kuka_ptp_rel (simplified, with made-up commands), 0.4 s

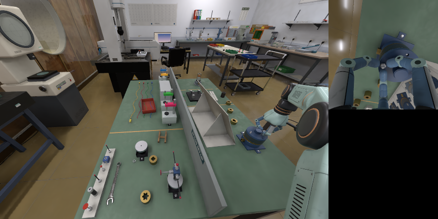R joints 39 33 66 8 73 -123, 460 -370 87, 0 0 -100, 14 99 0, 18, tips 0 -17 133, 15 8 133, -15 9 132. Torso joints 158. Base. Camera 68 207 571, 79 -3 -62, -3 -100 0

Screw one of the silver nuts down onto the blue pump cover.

GRIP(7.1)
SET_thumb({thumb_x 0.0, thumb_y 5.1, thumb_z 0.0})
SET_index({index_x -5.5, index_y -3.9, index_z 0.6})
SET_middle({middle_x 5.5, middle_y -3.4, middle_z 0.1})
